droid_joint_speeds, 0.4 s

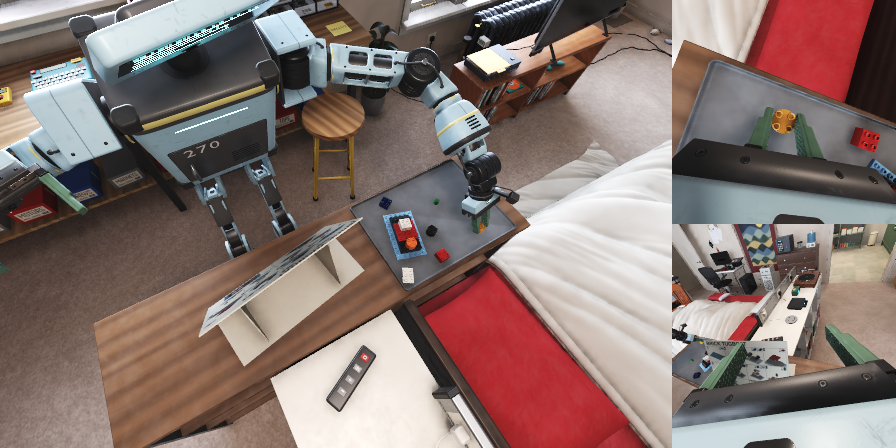R joints 57 79 20 141 -91 72 33, 387 -299 489, 86 39 -34, 42 -91 2, 110. L joints 108 65 -112 65 -85 40 9, 588 598 51, 44 7 -89, 14 -99 -1, 30. Torso joints 444. Base. Camera 775 -24 896, -42 24 -87, 48 88 1

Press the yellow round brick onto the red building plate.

[0.01, 0.01, -0.01, 0.00, 0.00, -0.01, 0.00, 0.00, 0.45, 0.29, -0.10, 0.74, -0.30, 0.27, 0.19, 1.00, 0.000, 0.000, 0.000, 0.000]
